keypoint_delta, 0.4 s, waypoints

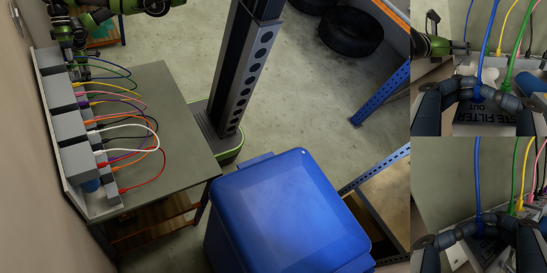R -402 1041 903, 18 79 -58, 40 -60 -70, 4, tips 0 -10 125, 12 11 131, -12 12 131. L -409 844 835, -7 100 -3, 40 0 -92, 4, tips 0 10 126, 12 -10 130, -12 -13 132. Base. Camera 1084, 12 84 53, 99 -14 0

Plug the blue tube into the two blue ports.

R501500501501496495497502502t500519485i500481486m500479486 L501500501496499504499499496t500480484i500518487m500522484 B500500500
